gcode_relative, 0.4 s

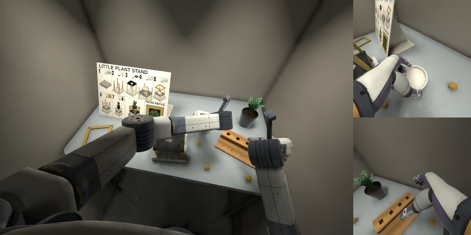R 499 -270 993, 64 6 -76, 9 -100 0, 96, tips 15 -12 123, 21 106 124, 4 106 125, -13 107 122, -28 104 102. L 657 -25 883, 46 -14 -88, -30 -95 0, 53, tips 15 -1 125, 15 -93 125, 6 -43 66, -10 -41 58, -20 -37 57. Base. Camera 127 14 1480, 65 13 -75, 19 -98 0

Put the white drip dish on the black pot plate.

T2 G91 G1 X-27.2 Y14.8 Z83.5 A0.0 B-0.2 C-13.2 S37.6
